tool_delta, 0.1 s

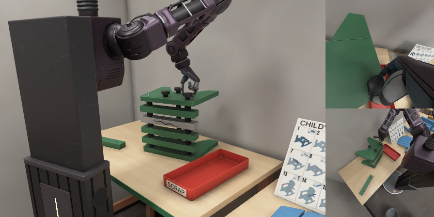R 99 247 1161, -26 97 0, 97 26 -2, 19, tips 14 17 104, 13 61 105, 6 37 60, -8 34 54, -18 33 49. Base. Camera 1290, -1 26 97, 100 4 0

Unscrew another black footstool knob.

R500499500501485440485t499514497i502487497m500500497r500500498l501500498 B500500500
